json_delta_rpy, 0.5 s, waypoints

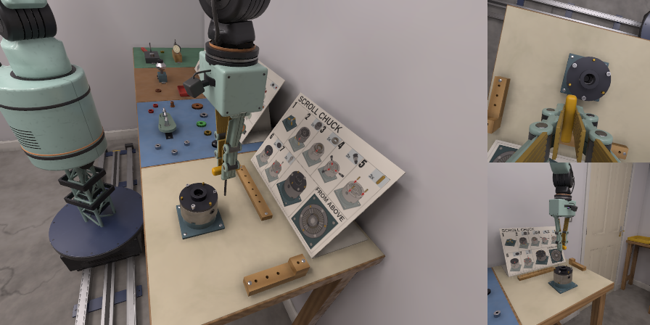R -232 -797 1063, 0 -1 -100, 74 67 -1, 14. Base. Camera -640 -920 1419, 77 15 -62, 27 -96 9

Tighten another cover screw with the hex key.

{"arm": {"position": {"x": 13.0, "y": 31.7, "z": -2.9}, "rotation": {"roll": 0.7, "pitch": -0.5, "yaw": 13.9}, "grip": 0.06}, "base": {"forward": 0.1, "left": 0.1, "turn_left": 0.0}}
